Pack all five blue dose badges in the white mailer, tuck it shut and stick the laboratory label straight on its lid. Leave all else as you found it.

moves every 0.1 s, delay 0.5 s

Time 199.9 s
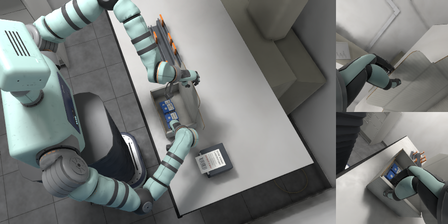C568 R505789340500600500464500593008t513528605i518548607m504550605e475747259 L522734372519598508408520465011t513474605i518447606m503453605e451656408

Rm500496498 L498499500t501486494i499508496m501507496
Rt502520493 Lt501484493i499508495
Li499508497
hold
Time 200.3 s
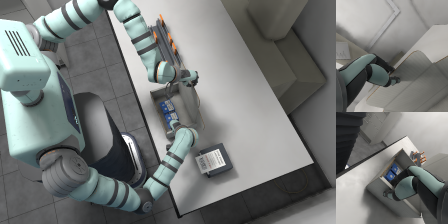C568 R505789340500600500464500593006t513527605i518545606m503547605e475747259 L522734372519598508408520465001t513469605i518455606m503456606e451656408

Lt501486495
L495498499502500496500i500508496m499507496
L489499497504500488500
L485501495506500483500
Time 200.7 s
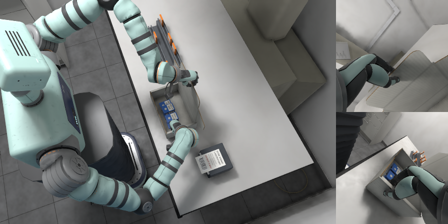C568 R505789340500600500464500593004t513529605i520545606m503546605e475747259 L522735372519598508408520465000t513468604i517457605m504457605e451656408

L484502494506500482500
L484503494507500482500e509518494
Ri496486494 L485504495507500481500e511530501
L485506495506500481500e512546509
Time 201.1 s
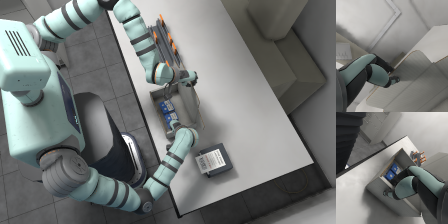C568 R505789340500600500464500593004t513529605i520545606m503546605e475747259 L521735372524597510410526466000t513468604i518457605m503457605e451656408

L485509494506500482500e509571522
L486512495507500482500e502587527
L486515498507500481500e494586520
L487519498507500481500t503488496i498511496m502510495e488578510
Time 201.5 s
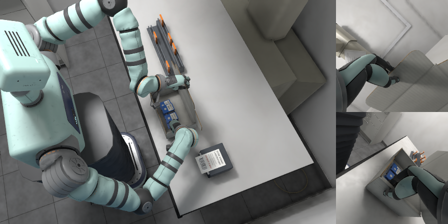C568 R505789339500600500464500593004t513529605i520545606m503546605e475747259 L515735369549585519420552470000t513467604i519456605m502457605e454659404

L488523498507499482500t502488495i498511495m502508496e485567502
L490527499506499483500e485556496
L494528501506499484500e486545493
L498527502505500486500e487536492
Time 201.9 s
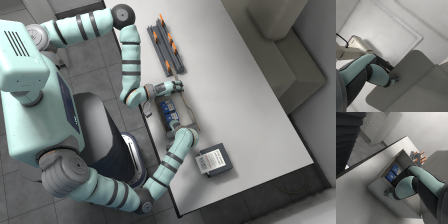C568 R505789339500600500464500593004t512529605i515545606m503546605e475747259 L510738367570566527438575477000t512465603i519454605m502455606e457685413

L500523502504500489500e488528492
L501520503503500493500t502487494i499510496m501509496e490521493
L502518503502500496500e493515494
L504516504502500498500e495511495
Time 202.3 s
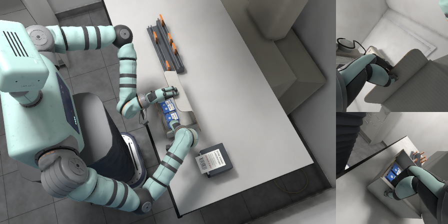C568 R505789339500600500464500593004t511529605i515545606m503546605e475747260 L505746365585542532461591485000t513463603i518453605m502453607e451714414

L505513505501499499500
L503506504498499504500
L499498503496500511500e499497510
Rt502510497i502493498m500498499 L496490502494500516500t501493498i499507498m501508498
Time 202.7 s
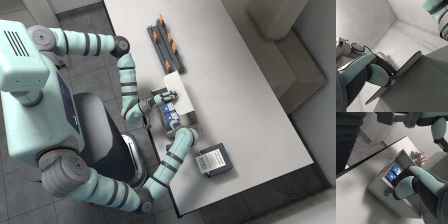C568 R505789339500600500464500593004t511529605i515545606m503546605e475747260 L505753365591525534476597491002t513466603i518453605m502451607e446727411

Rt499500500i500499500m500499500 L496484502493499518500t500501500i500501500m500500501e499490517
Rt500499500i499501500m500501500 L498481502493499519500i500499500m500498500e498490517
Rt500498500i499501500m500502500 L500479502493500519500t500503500i500498500m500497500e498490516
Rt500498500i499502500m500503500 L502479503493500518500t500503500i500497499m500496499e500489514
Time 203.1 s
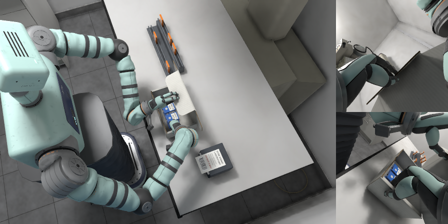C568 R505789339500600500464500593004t511529605i515545606m503546605e475747260 L506755365591524535477597492004t513466603i518451606m502448608e444730410

Rt500498500i499504500m500503500 L504481503494500517500t500504500i500497499m500496499
Rt501493499i500514498m500508500 L504486502496500513500t500510501i500492499m500492499
Rt501490499i501520497m500512500 L501493500498500506500t499510501m501494499
Rt501493499i503516497m500510500 L499498500i499495500m501497499
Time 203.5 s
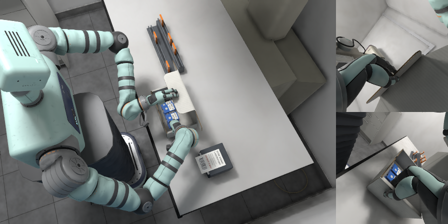C568 R505789340500600500464500593007t511527605i515546606m503547605e475747260 L505749365581549532454587482005t513467603i519450606m502448608e444727416

Ri503507499 L499499500500500500500i499499500m501500499
Rt501500500i502499501 Lt500502500
hold
L496496500499500503500t500501500
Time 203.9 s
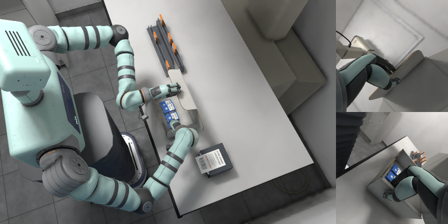C568 R505789340500600500464500593017t512522605i514551607m503553605e475747260 L506743366568568527437573476018t513473604i519444605m502442607e444722421

L491492498497501508500
R499493500 L486488498496502513500
R498483500 L481484499495503518500e497499506
R500474497 L480486506497508518500
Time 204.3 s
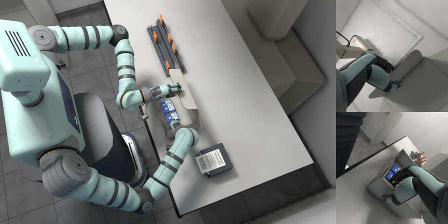C568 R505789340500600500464500593032t512517604i517562605m503561605e475747259 L506743366568568526436573476026t513479604i518441605m503441606e444722421

R503469492e508490492 L483493519502517514500
R506468482 L484498528506523512500
R510467471 L484499531507525511500
R515467466501499500500t500502500 L485499530506526511500
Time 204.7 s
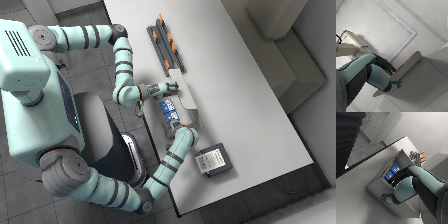C568 R505787340500600500464500593031t513518605i517561605m503561605e475747259 L502739365557579521425561474026t513480604i518441605m503441606e443722422

R519468468502498498500t500507499i500496500m501498500 L485499529506526512500
R519473476506494495500t500502500i500499500m501500500 L485499530506526511500
R516482485512487490500t500507498i500496499m500497499 L485499530506526511500
R514488493517483487500t500498500i501500500m500499500 L487500530506526511500
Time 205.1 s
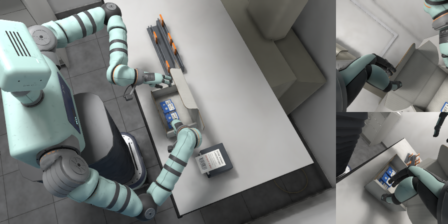C568 R508774333500600500464500593031t513518605i517561605m503561605e478742254 L494738373543590512410543498026t513480604i518441605m503441606e438709437

R515489497518481486500 L490501530506526512500
R516489498518481485500i500501501e497510510 L495501528506525510500
R517489499518482485500e499509513 L499502526505525505500
R517491500518482485500 L501504523503524498500
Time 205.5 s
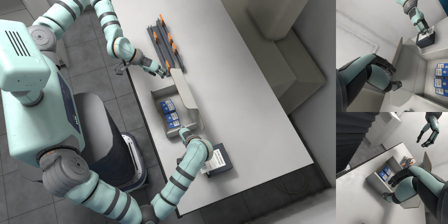C568 R516762322506600508457495590025t513521604i517559605m504560605e481734245 L487738385531595506411526538026t513480604i518441605m503441606e418691454

R517491501518482485500 L502505520502524490500
R516493502517482485500 L502506519501523485500
R515497503517482485500 L504506519500523483500
R514501505516480485500 L507507518500523482500
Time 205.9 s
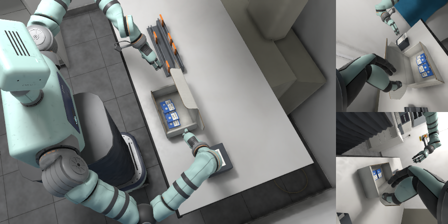C568 R524757321519590539432484571026t513520604i518559605m504559605e479737246 L482739398518598505430509571026t513480604i518441605m503441606e407675458

R513506507513479486500 L509509517500523482500
R510508508510481488500 L511509517500524483500
R506508507506485491500 L512509517500523483500e505543495
R503505504503491494500 L512509516500523482500e510549490
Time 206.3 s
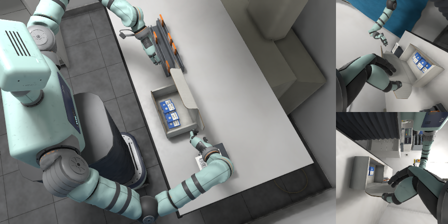C568 R532753323522570568412485544026t513520604i518559606m504559605e481738252 L484742407535594499460515590026t512480604i518441605m503441606e401679460

L512509516500523482500e516546486
R498499499 L512510514501522483500e522542481
L512511511501522483500e529538477
R499498499500500500500 L513513507501522483500e534529474
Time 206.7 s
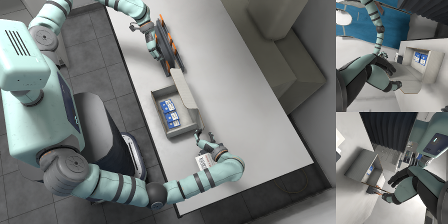C568 R537756327510552585401496514026t513520604i518559606m504559605e487734263 L490745415554582483499520598026t512480604i518441605m503441606e398695461

L514515503501521484500e539520471
L513513499502519486500e537511472
R499499499 L509510496502514490500e530504478
L505504496502508494500e520501486
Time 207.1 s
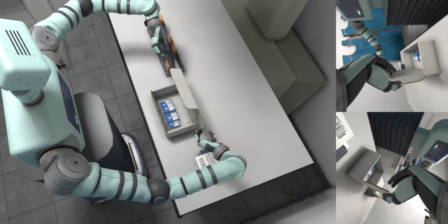C568 R537757328507550586400500509026t513520604i518559606m504559605e489732267 L495750421565566462538515591026t512480604i518441605m503441606e405715455

hold
L499498499501501499500
hold
hold
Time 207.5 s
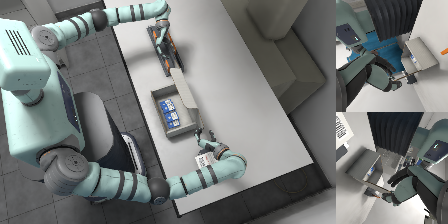C568 R537757328507550586400500508026t513520604i518559606m504559605e489732267 L501756422564551442566503575026t512480604i518441605m503441606e419725444

R498501506 L503501494
R497503511 L505503488e508507489
R495504515 L506504485500499500500
R494505516t500502500i500496499m500498500 L505505483t500498500i500502500m500503500
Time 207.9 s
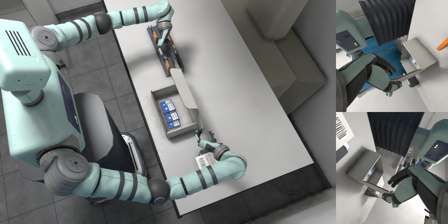C568 R537757328507550586400500508026t513520604i518559606m504559605e489732267 L502757422563549440570500572026t512480604i518441605m503441606e424726440

R494505514t500504500i500494499m500496500 L504504484500500500500t500496500i500505500m500506500
R494503511i500494500m500496500 L503503487t500496500
R496501506t500504500m500496500 L501501492t500496500i500505500m500506500
Rt500503500i500496500m500496500 L500499497t500496500i500505500m500506500
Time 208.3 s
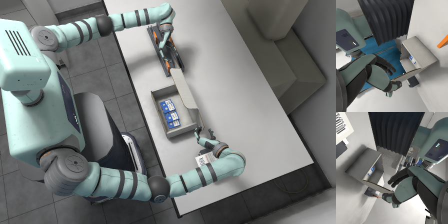C568 R537758331507550586400500508026t513520604i518559606m504559605e489732269 L504759418563550440569500572026t512480604i518441605m503441606e425727438

Rt500503500i500495500m500496500 Li500505500m500506500
Rt500503500i500495500m500496500 Lt500496500i500505500m500506499
Rt500503500i500495500m500496500 Lt500496500i500505500m500506499
Rt500504500i500495500m500496500 Lt500496500i500505500m500506500
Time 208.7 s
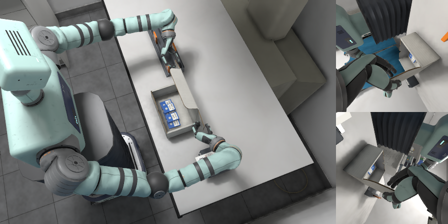C568 R534761337507550586400500508018t513523604i518553605m504555605e488734272 L506761412563550440569500572018t513476604i518446605m503446606e427730435

Ri500494500m500495500 Li500506500m501500500
Rt500504500m500495500 Lt500498500i500503500m500501500
Rt500504500m500495500 Lt501492498i500504498m500503498
R496499499501503500500t500503499i500497498m500500499 L496499498500497500500t501487495i499506496m500506497
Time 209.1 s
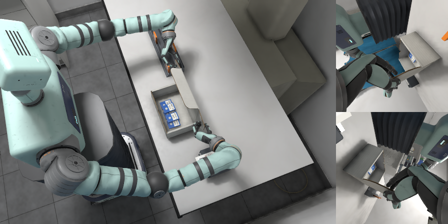C568 R534761337507550586400500508010t513527604i518548605m504551605e488734273 L506761412563550440569500572008t513472604i518451605m503453605e427730435

R491499499501507499500t501509497i499493497m500498498 L492499496499493499500t502484493i499508495m501507496
R486499499502511499500t502515494i499490496m500497497 L488499494499489498500t502486494
R483499499503515499500t502516494m500496498 L486499491499485498500t502485494i500507497m501508496
R481499500504517499500i499490496m500496498 L485499488498483497500t502485495
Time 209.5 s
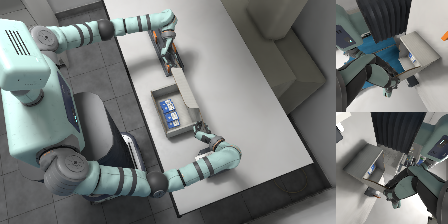C568 R534761337507550586400500508003t513529605i518543606m504546606e488734273 L506761412563550440569500572004t513471605i518456606m503454606e427730435

R480499503504518499500 L486499486497482497500i500506498
R480500506504518499500 L489500483497482497500
R481501508504518499500t502516494m500498499e459528508 L491501481498482497500
R482501511504518499500 L492501480498482497500
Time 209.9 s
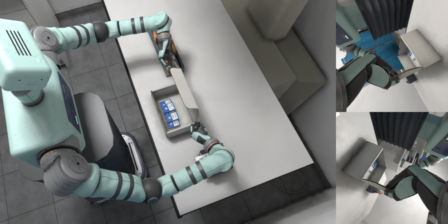C568 R531761337519548585402500521000t513530604i517541605m504546604e482741268 L503761411571548448559499580000t513469604i517458603m504455605e419736437

R483500513504518499500 L494501480497482496500
R484501514504518499500e462515507 L496502480498482496500i499507497m500504498
R484502515504518499500e466510501 L497503479498482497500
R485503514504516499500e470508501 L498504479498484498500
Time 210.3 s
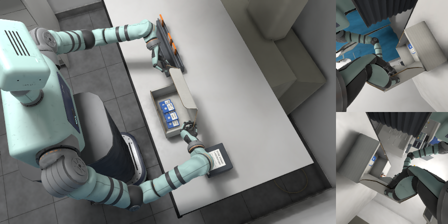C568 R524762338542544579412500547000t513531604i516541605m504543603e466755263 L498761405584544468535500594000t513469604i518458604m504457604e401747435

R487504513503512499500t501514495i500488495m500499500e476506502 L500505480498487498500
R489504511502507499500e484503501 L499506484499492499500
R490505508e491501497 L497506488i500510496
R489507505e494500491 L494509491500500500500
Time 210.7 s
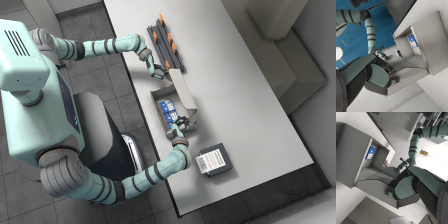C568 R517762342564539566428498570000t513532604i516542605m503543603e448764267 L496762398592538492508501600000t513468604i517457605m504457604e390756426

R489510501e496499485 L492512493
R489512497500499501500e497498481 L490514495
R489513495e496498483 L489515496
R490514494 L489516498
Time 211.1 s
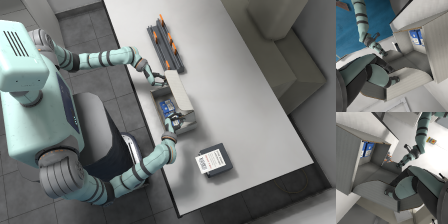C568 R512764346574536556441496581000t512531604i514543605m503543604e437766267 L496764391593536507491504600000t513468604i517456605m504457604e384762414

R492515493 L489517501
R494516492500497500500 L490517503500503501500
R496515492499494500500 L492517503500506501500
R497511494498494501500 L495512502501505502500t505486495i498510495m500504499
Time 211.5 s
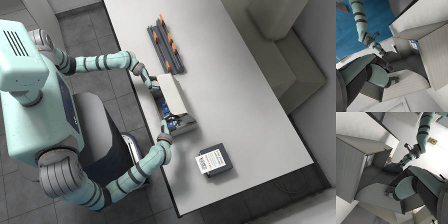C568 R508769345575536556441496581000t511530604i514542605m503543603e434766261 L492768389593535507491504600000t512468604i519455605m504457604e380764410

R499504498m500498499 L498506501
L500502500500502501500
L500501499
hold
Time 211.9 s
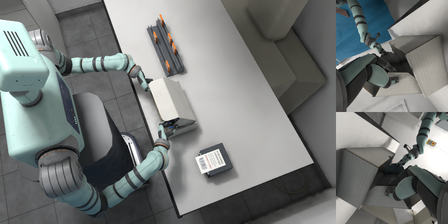C568 R505776342574535558439496580000t510531604i514542605m503543604e431766257 L487775390593535505493504600000t511468604i519456605m504457604e374764410

Lt505488495m500505497
Rt505513496i502490496m500499500 Lt503494498i500505498m500503499
Rt505511497i503491497m501500500 Lt500501500i500499500m500499500
Rt505509497i503492497
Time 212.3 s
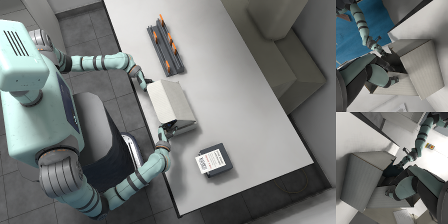C568 R505778341571537560437497577000t510531604i514542605m503543604e432765254 L486777390593536502497503600000t511467603i517456605m504456605e374763412

Ri501493498 Lt500502500i500498500m500498500
Rt504508498i499495498 Lt500502500i500498500m500498500
Rt503508497m500501500 Lt500503500i500497500m500497500
Rt503507498 Lt501510500i500490500m500489500
Lt501509501
Lt501506501i501493500
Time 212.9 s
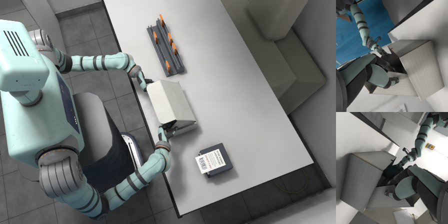C568 R505778341571537560437497577000t511530604i519542606m504543604e432765254 L486778390593537502497503600001t511468604i517454605m504455606e374763412

hold
Lt501500500
hold
hold
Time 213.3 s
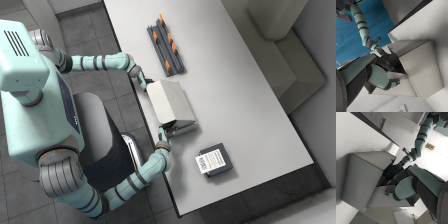C568 R505778341571537560436497577000t511531604i518543606m504544604e432765254 L487778390593537501497503600013t511474604i517448605m504449606e374763412

Rt503506498
L494499498
L486499496
L480496500499498501500
L478493508498497502500t500501500i500499500
L478487518496495504500t500506500i500494500m500494500
L480481527494491506500t500512500i500488500m499488499e479491509
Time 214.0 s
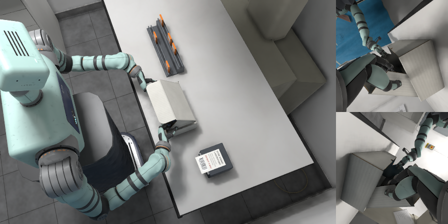C568 R505778341571537560436497577000t512531604i518543606m504544604e432765254 L486778390593537501497503600022t513478604i518444605m504443606e374763412

L487480523493489507500t500516500i500484500m500484499
L496482511492488508500t500518500i500482500m500482500
L501483503491488509500t500515500i500486500m500486500
L504482499491488509500t500509500
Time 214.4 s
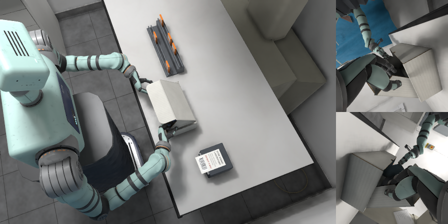C568 R505778341571537560436497577000t512531604i518543606m504544604e432765254 L479777391592538503495504600022t513478604i518444605m504443606e366762412

L505481498492487509500
L506481498492487509500m500499500e515509486
Rt503505499 L506481498491488508500e518509486
L505481498491488509500
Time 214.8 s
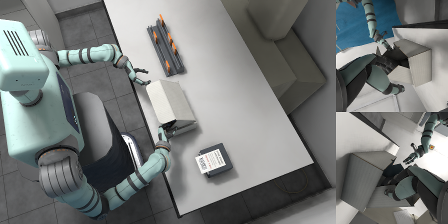C568 R505778341571537560436497577000t512531604i518543606m504544604e432765254 L473769400586549512479514597053t513493605i518427606m504428605e360759415

L505482497491487509500
L506483496491487509500
L506485494491487509500
L506486493491487509500
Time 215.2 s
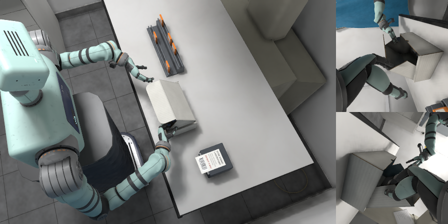C568 R505778341571537560436497577000t512531604i518543606m504544604e432765254 L475762400576562520459522588070t512502605i518419605m504419605e365762412

L508487489491488509500
L511489482492488509500e533501490
L512491476492488509500e533498495
L513494473491487508500e532496497
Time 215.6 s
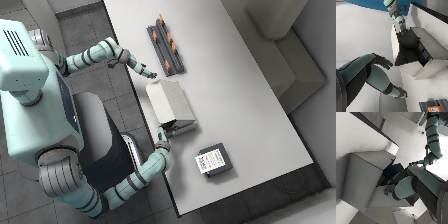C568 R505778341571537560436497577000t513531604i518543606m504544604e432765254 L477755399562574524440526575070t512502605i518419605m504419605e375764408

L513497471491487508500e531495496
L513498469491488509500e531493494
L513498469491488509500e531492491
L513499470491488509500e530491490
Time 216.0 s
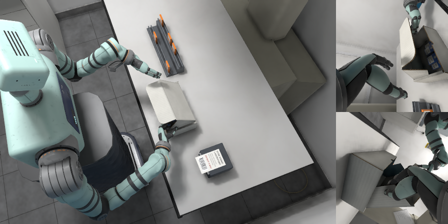C568 R505778341571537560436497577000t513531604i518543606m504544604e432765254 L480751394547585523423526559070t512502605i518419605m504419605e389765403

L513499470491488508500e530491488
L513498470491488508500e529490487
L512499473491488508500e525490487
L510501476492489507500e520490487
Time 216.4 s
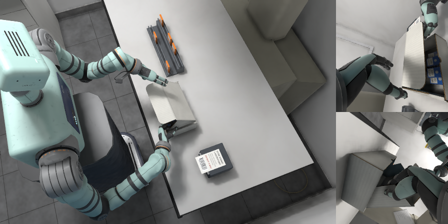C568 R505778341571537560436497577000t513531604i518543606m504544604e432765254 L486750381531593519411522539070t512502605i518419605m504419605e403763401

L508504479494493505500e514492495
L506508483497497502500e511493506
L504510486e508493513
L503511489499500500500e507493516
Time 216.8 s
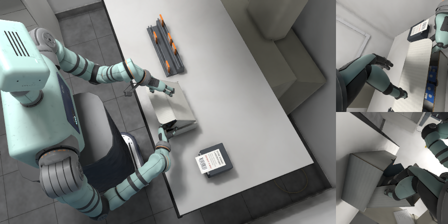C568 R505778341571537560436497577000t513531604i518543606m504544604e432765254 L492750368515598511403513519070t512502605i518419605m504419605e417759396

L501508493e505494513
hold
L499500500
L499499501
